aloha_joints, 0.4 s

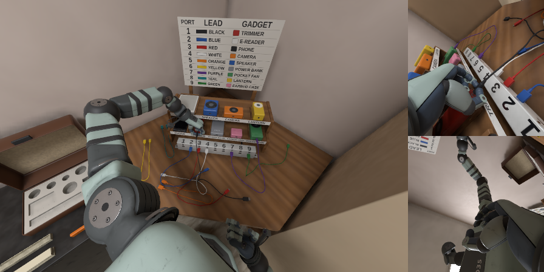R joints -5 28 129 110 23 -65 29, 230 7 1012, 12 1 99, -20 98 1, 14, tips 15 21 91, 14 58 92, 6 36 62, -9 34 55. L joints 108 76 60 86 49 -35 -130, 461 389 911, 2 -6 -100, -49 87 -6, 0, tips 16 -31 90, 16 -47 91, 5 -37 53, -9 -36 47. Torso joints 739. Base. Head 40 49. Camera 110 50 1468, 50 42 -76, 64 -77 0
[1.883, 1.327, 1.054, 1.504, 0.852, -0.614, -2.272, 0.00, 0.016, -0.031, 0.090, 0.016, -0.047, 0.091, 0.005, -0.037, 0.053, -0.009, -0.036, 0.047, -0.092, 0.497, 2.255, 1.925, 0.395, -1.131, 0.504, 0.17, 0.015, 0.021, 0.091, 0.014, 0.058, 0.092, 0.006, 0.036, 0.062, -0.009, 0.034, 0.055, 0.739, 0.000, 0.000, 0.000, 0.699, 0.862]

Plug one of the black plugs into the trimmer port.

[1.880, 1.301, 1.045, 1.458, 0.852, -0.653, -2.307, 0.00, 0.018, -0.053, 0.073, 0.021, -0.025, 0.073, 0.005, -0.037, 0.053, -0.009, -0.036, 0.047, -0.091, 0.495, 2.255, 1.923, 0.395, -1.130, 0.505, 0.17, 0.015, 0.020, 0.091, 0.014, 0.057, 0.092, 0.006, 0.037, 0.062, -0.009, 0.034, 0.054, 0.739, 0.000, 0.000, 0.000, 0.697, 0.862]
